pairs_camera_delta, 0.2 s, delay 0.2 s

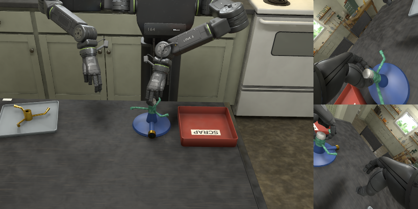R -235 -72 1286, -4 83 56, 33 54 -78, 46, tips 13 10 104, 20 68 105, 5 69 105, -8 34 55, -17 33 50. L -17 -16 1329, -3 82 57, 34 -53 78, 27, tips 13 -20 105, 20 -59 105, 5 -60 105, -8 -34 49, -18 -34 44. Base. Camera 1608, 4 -83 -56

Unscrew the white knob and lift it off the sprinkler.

R: position x=-1 y=+0 z=+0 rotation rx=+0.0 ry=+0.1 rz=+0.0 grip=+1 thumb thumb_x=+0 thumb_y=+0 thumb_z=+0 index index_x=+0 index_y=-1 index_z=+0 middle middle_x=+0 middle_y=+0 middle_z=+0 ring ring_x=+0 ring_y=+0 ring_z=+0 little little_x=+0 little_y=+0 little_z=+0 | L: position x=+0 y=+0 z=+0 rotation rx=-1.7 ry=+38.1 rz=+26.3 grip=+6 thumb thumb_x=+0 thumb_y=+3 thumb_z=+0 index index_x=+0 index_y=-3 index_z=+0 middle middle_x=+0 middle_y=-2 middle_z=+0 ring ring_x=+0 ring_y=+0 ring_z=+3 little little_x=+1 little_y=+2 little_z=+3 | base forward=+0 left=+0 turn_left=+0.0
